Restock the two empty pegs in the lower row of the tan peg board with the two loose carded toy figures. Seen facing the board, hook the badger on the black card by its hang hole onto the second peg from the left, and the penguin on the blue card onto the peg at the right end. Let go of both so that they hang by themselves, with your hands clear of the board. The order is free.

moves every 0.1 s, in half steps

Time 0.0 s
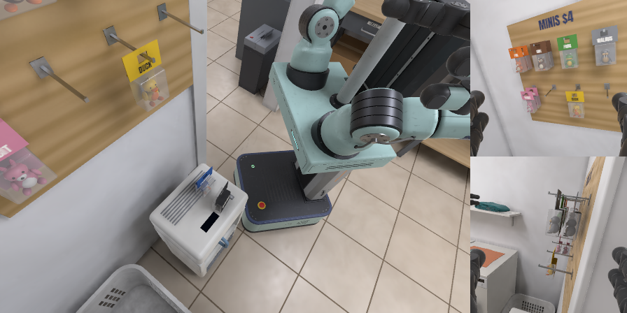C558 R514529429458507409409492541152t500408677i515590678m485590678e632516495 L554525305402507519520513597152t500592677i515409678m485409678e695563320

hold
L496510501498502499500t500496500i500504500m500504500
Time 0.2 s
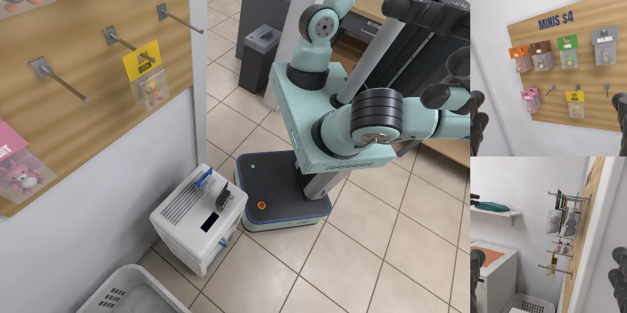C558 R514529429458507409409492541152t500408677i515590678m485590678e632516495 L554525305402507519520513597152t500592677i515410678m485410678e695563320

L488526504493504495500t500493500i500508500m500508500
L479546505486510493500t500490500i500510500m500510500
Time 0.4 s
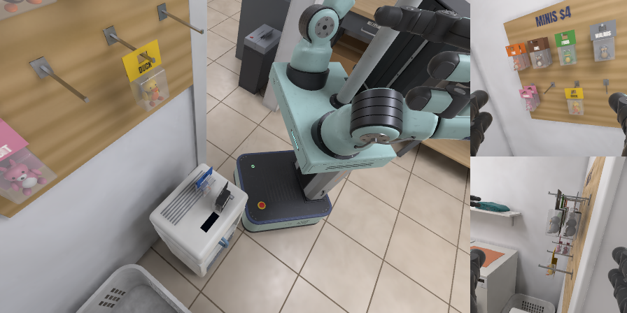C558 R514529429458507409409492541152t500408677i515590678m485590678e632516495 L552528306403510521522516596148t500586677i515416678m485416678e694563319

L471564509479514488500t500490500i500510500m500510500
L467572510476518485500t500491500i500510500m500510500
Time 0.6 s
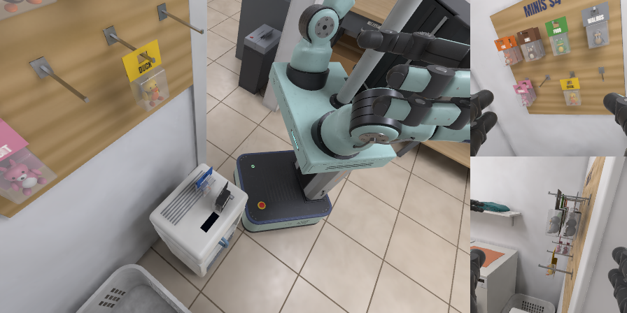C558 R514529429458507409409492541152t500408677i515590678m485590678e632516495 L549536307404515525528523593135t500580677i515422678m485422678e693563315

L467570510474520484500t500493500i500510500m500510500
L467568510472520484500t500494500i500510500m500510500
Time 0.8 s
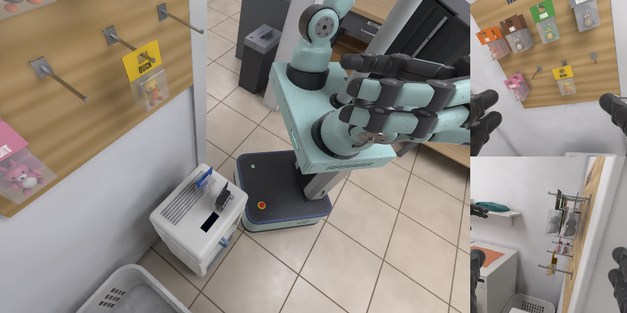C558 R514529429458507409409492541152t500408677i515590678m485590678e632516495 L546543308408523531537530588124t500575677i515429678m485429678e690562309

L469570510472518484500t500494500i500511500m500511500
L466578513472518484500t500493500i500511500m500511500
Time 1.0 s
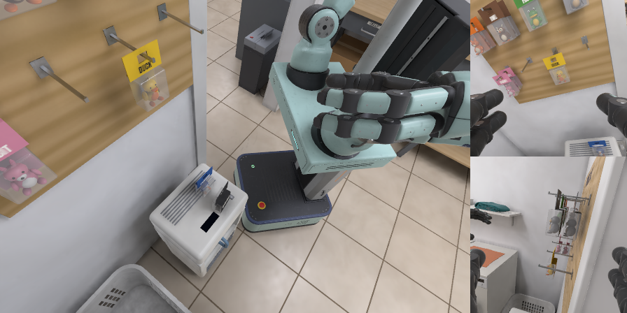C558 R514529429458507409409492541152t500408677i515590678m485590678e632516495 L543551309411531534544536582113t500571677i515435678m485435678e686560305

L462588516472518484500t500493500i500511500m500511500e462472463
L461592516472516482500t500492500i500511500m500511500e459464471
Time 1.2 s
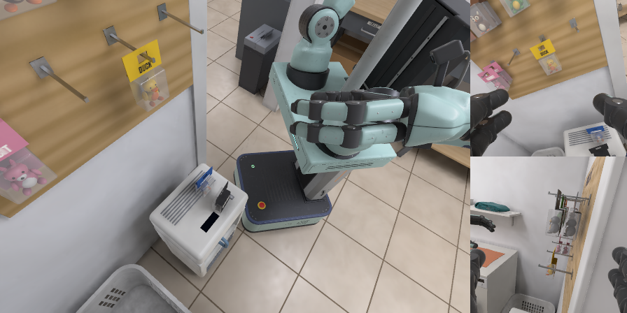C558 R514529429458507409409492541152t500408677i515590678m485590678e632516495 L538561311416540536552541575102t500567677i515442678m485442678e683557301

L464588517471512481500t500492500i500511500m500511500e457454483
L469578517469512479500t500491500i500511500m500511500
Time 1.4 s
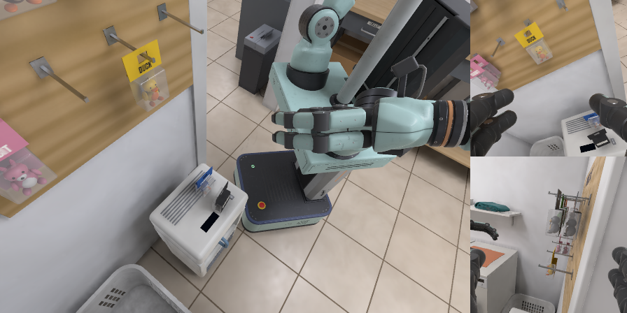C558 R514529429458507409409492541152t500408677i515590678m485590678e632516495 L535570312420549535558545568091t500562677i515449678m485449678e678553299

L472570518469512479500t500491500i500512500m500512500
L473566516471512481500t500491500i500512500m500512500
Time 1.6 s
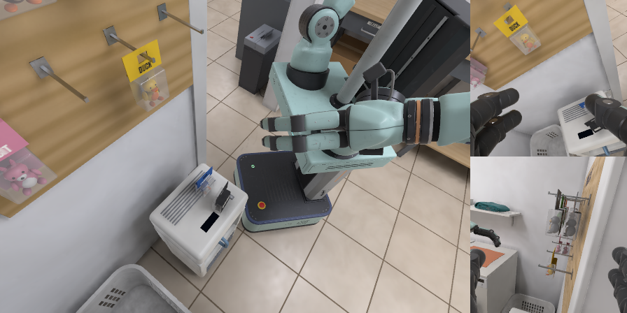C558 R514529429458507410409492541152t500408677i515590678m485590678e632516495 L532578314426559533565547560078t500556677i515456678m485456678e673546298

L476564515471512481500t500491500i500512500m500512500
L479562518471512481500t500491500i500512500m500512500
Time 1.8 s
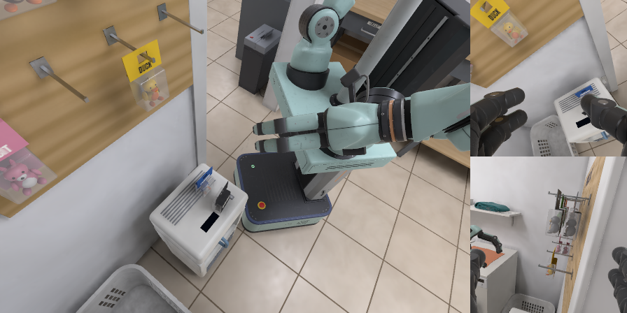C558 R514529429458507410409492541152t500408677i515590678m485590678e632516495 L530584315432567530571549552065t500551677i515463678m485463678e667540298

L479562518469512480500t500490500i500506500m500506500
L476564519469514480500t500489500i500506500m500506500
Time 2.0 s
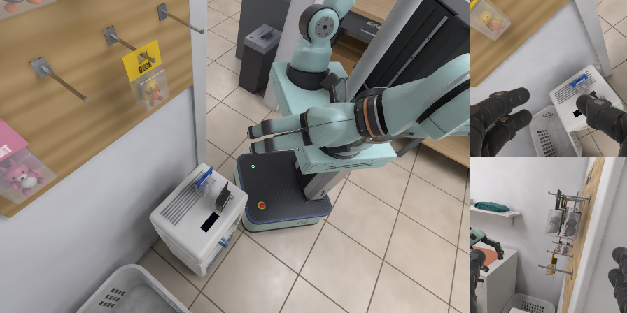C558 R514529429458507410409492541152t500408677i515590678m485590678e632516495 L528591317438575525576549542055t500545677i515467678m485467678e661533300

L476568519471514481500t500489500i500504500m500504500
L474578520472512482500t500489500
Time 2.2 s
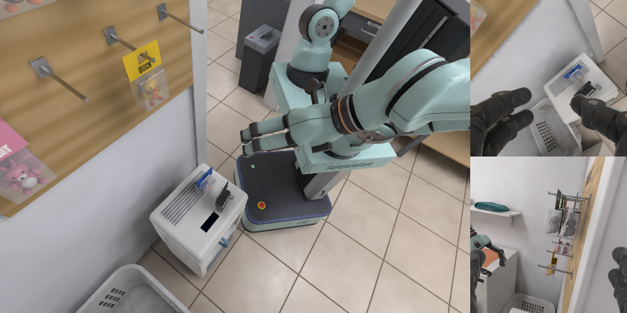C558 R514529429458507410409492541152t500408677i515590678m485590678e632516495 L525599319445581520582547533045t500538677i515470678m485470678e653526302

L471588522472512482500t500494500e397436521
L471592522476518483500t500494500
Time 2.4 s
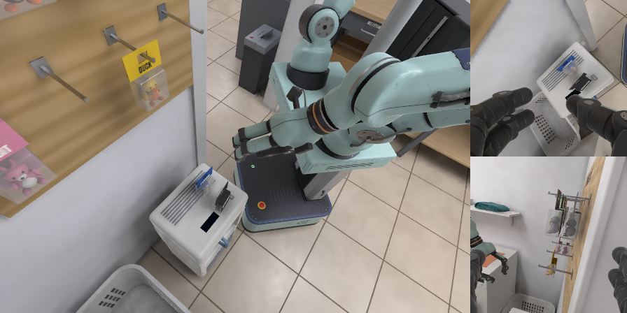C558 R514529429458507410409492541152t500408677i515590678m485590678e632516495 L522609321452586515586544525040t500533677i515471678m485471678e642519304

L472590520483522483500t500496498i500504499m500504499
L473586516488524485500t500497500i500501500m500501500
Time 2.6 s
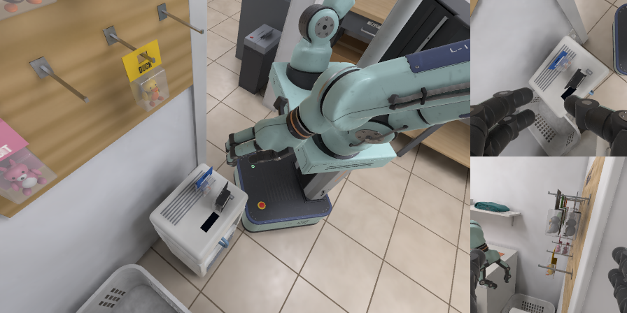C558 R514529429458507410409492542152t500408677i515590678m485590678e632516495 L520616323457589514590541517037t500531677i515472678m485472678e629514305

L476578515488524485500t500499500
L478570514488524485500
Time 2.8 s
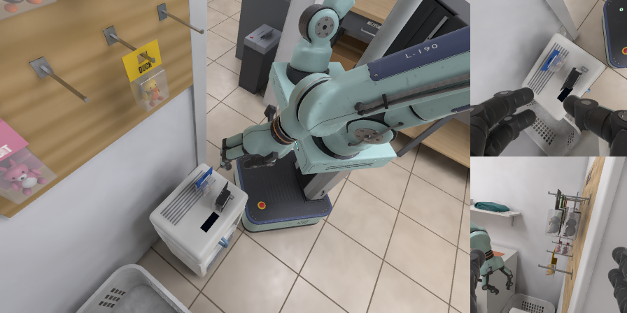C558 R514529429458507410409492542152t500408677i515590678m485590678e632516495 L517626325465593514594535505035t500530677i515472678m485472678e616510308

L479564512488524485500i500499500m500499500
L480562508488524485500
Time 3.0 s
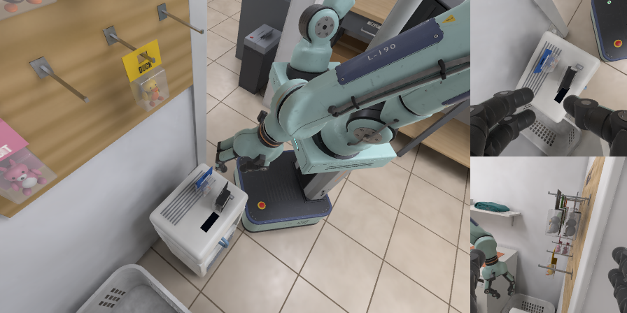C558 R514529429458507410409492542152t500408677i515590678m485590678e632516495 L515633326471595513595530495035t500530677i515472678m485472678e604507314

L480566508489526483500
L480572510487528483500
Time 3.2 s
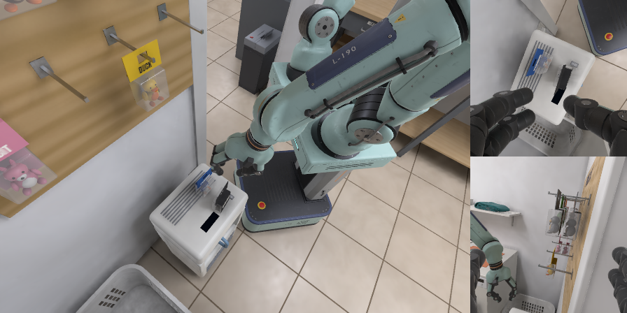C558 R514529429458507410409492542152t500408677i515590678m485590678e632516495 L514640327479597511596523485036t500530677i515472678m485472678e591506320

L481576510487530483500
L484580509487530483500
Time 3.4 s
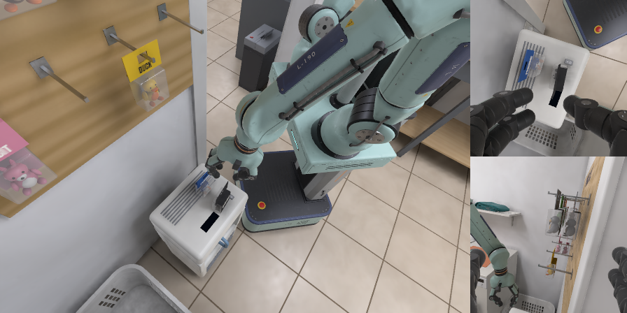C558 R514529429458507410409492542152t500408677i515590678m485590678e632516495 L512649328486599508595516473036t500530677i515472678m485472678e577508325

L487584506487528483500
L489588507487528483500
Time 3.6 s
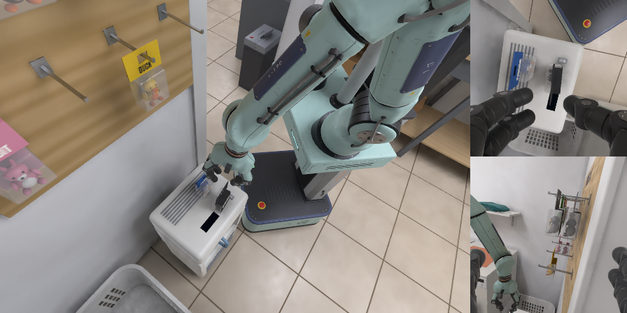C558 R514529429458507410409492542152t500408677i515590678m485590678e632516495 L511658328494600505593508463036t500530677i515472678m485472678e565512329

L490580505490522486500
L495564502493516491500
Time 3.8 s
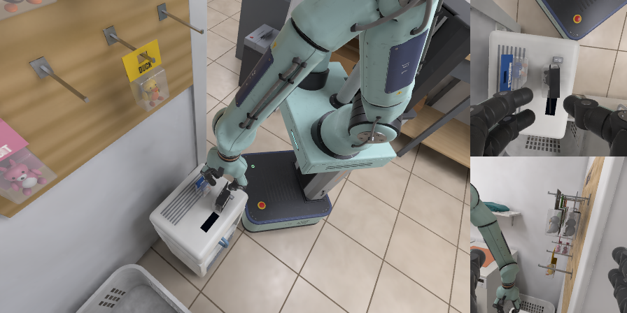C558 R514529429458507410409492542152t500408677i515590678m485590678e632516495 L510666329499600502590502456036t500530677i515472678m485472678e554517332

L499540502495510496500
L500516500
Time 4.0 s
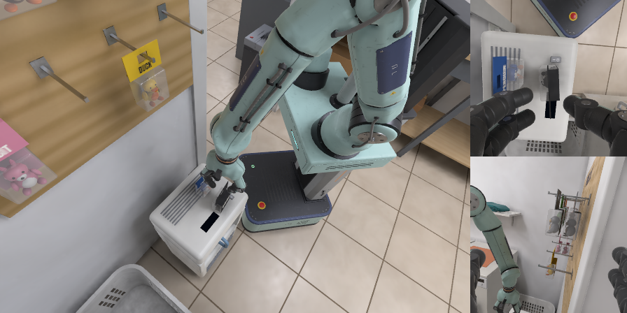C558 R514529429458507410409492541152t500408677i515590678m485590678e632516495 L510670329500600500588500453036t500530677i515472678m485472678e549520334

hold
hold
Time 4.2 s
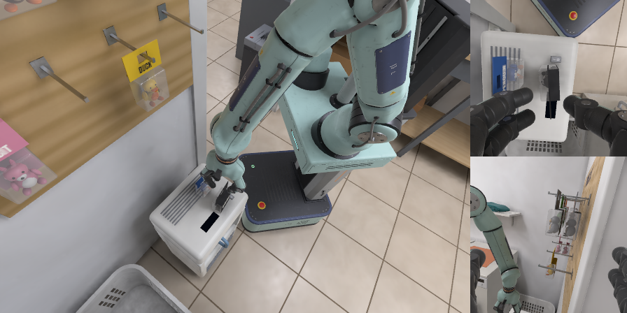C558 R514529429458507409409492541152t500408677i515590678m485590678e632516495 L510670329500600500588500453036t500530677i515472678m485472678e548520334

hold
L500514500
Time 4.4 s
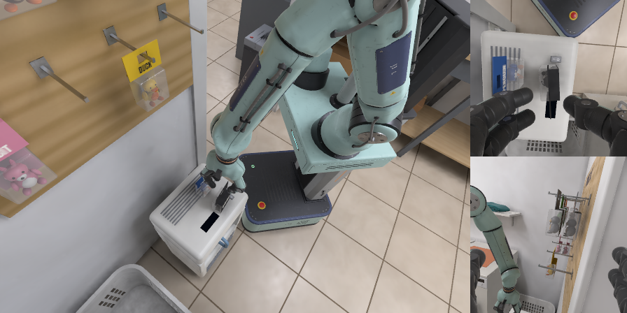C558 R514529429458507409409492541152t500408677i515590678m485590678e632516495 L510670329500600500588500453036t500530677i515472678m485472678e548520334

L502532501t500498500i500502500m500502500
L503544499i500501500m500501500
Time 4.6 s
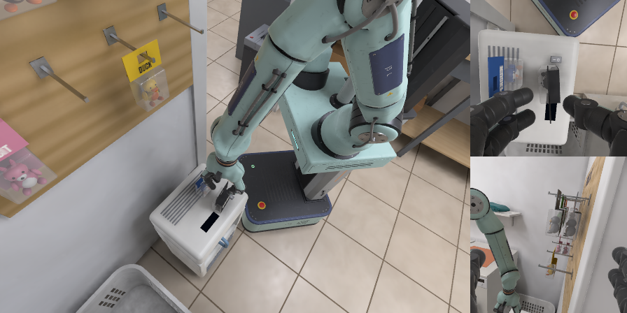C558 R514529429458507409409492541152t500408677i515590678m485590678e632516495 L510674329500600500588500453034t500529677i515472678m485472678e546522334

L503550499t500494499i500504499m500504499
L500552500t500498500i500501500m500501500
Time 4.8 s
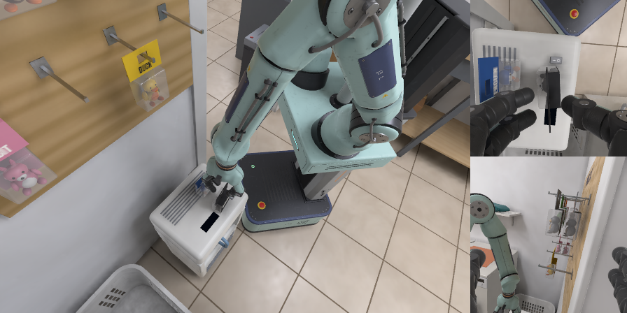C558 R514529429458507409409492541152t500408677i515590678m485590678e632516495 L510678329500600500588500453032t500527677i515473678m485473678e542526334

L500552500t500496500i500504500m500504500
L500544500t500496500i500504500m500504500
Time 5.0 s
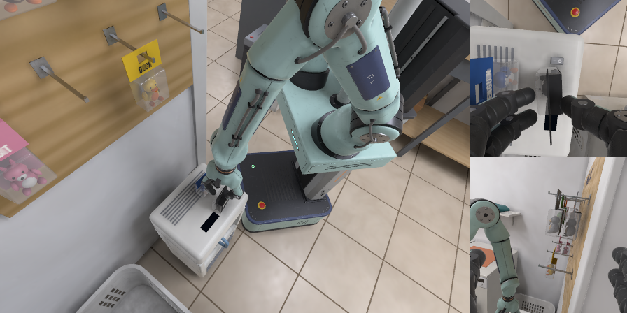C558 R514529429458507409409492541152t500408677i515590678m485590678e632516495 L510685329500600500588500453027t500525677i515475678m485475678e538530333

L501532498t500495500i500505500m500505500
L500518500t500495500i500505500m500505500
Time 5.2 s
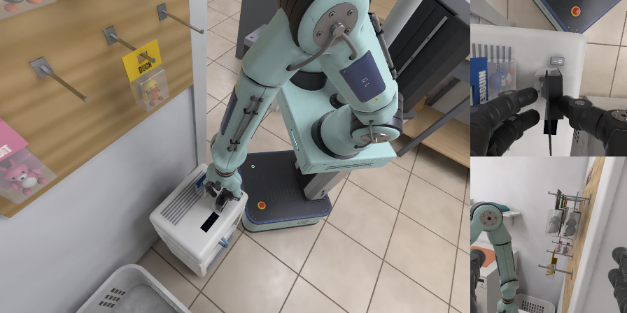C558 R514529429458507409409492541152t500408677i515590678m485590678e632516495 L510688329500600500588500453021t500522676i515478678m485478678e535532333

Lt500495500i500504500m500504500
Lt500495500i500505500m500505500
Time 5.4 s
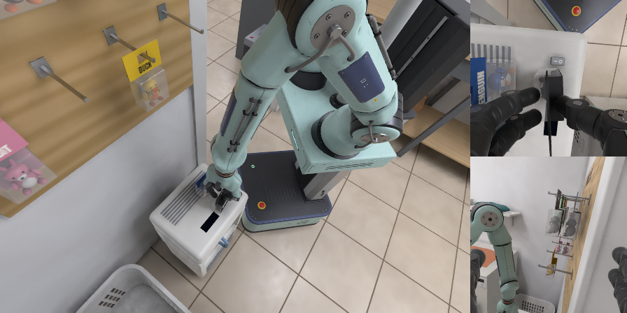C558 R514529429458507409409492541152t500408677i515590678m485590678e632516495 L510688329500600500588500453015t500518676i515481678m485481678e534533333

Lt500495500i500505500m500505500
Lt500495500i500505500m500505500
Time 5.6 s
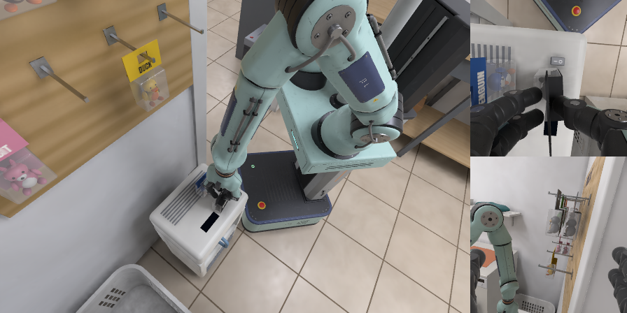C558 R514529429458507409409492541152t500408677i515590678m485590678e632516495 L510688329500600500588500453009t500515676i515484678m485484678e534533333

Lt500495500i500505500m500505500
Lt500495500i500505500m500505500
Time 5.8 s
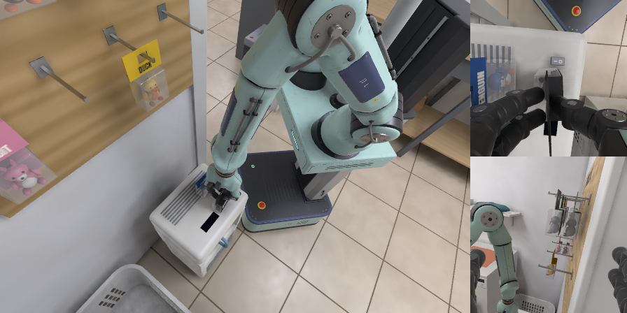C558 R514529429458507409409492541152t500408677i515590678m485590678e632516495 L510688329500600500588500453005t500513676i515486678m485486678e534533333

Lt500495500i500505500m500505500
Li500505500m500505500
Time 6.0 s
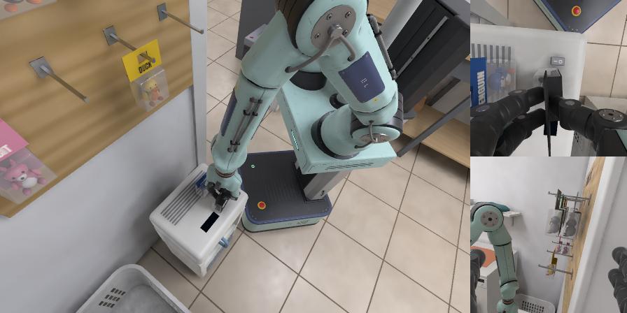C558 R514529429458507409409492541152t500408677i515590678m485590678e632516495 L510688329500600500588500453000t500511677i515489678m485489678e534533333

Lt500498499i500502499m500502499
Lt500491496i500506497m500506497
